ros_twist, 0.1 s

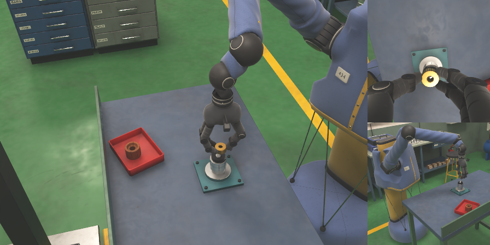R 793 -13 1014, 0 1 -100, 84 -54 0, 26, tips 0 -24 176, 15 24 178, -15 25 178. Base. Camera 1359 666 1886, -40 -64 -66, -82 57 -5

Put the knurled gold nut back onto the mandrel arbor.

twist: {linear: {x: -0.012, y: -0.034, z: -0.038}, angular: {x: 0.00, y: 0.00, z: 0.00}}
gripper: {position: 0.011}
thumb: {thumb_x: 0.000, thumb_y: 0.000, thumb_z: 0.000}
index: {index_x: 0.000, index_y: 0.000, index_z: 0.000}
middle: {middle_x: 0.000, middle_y: 0.000, middle_z: 0.000}
cmd_vel: {linear: {x: 0.000, y: 0.000}, angular: {z: 0.00}}
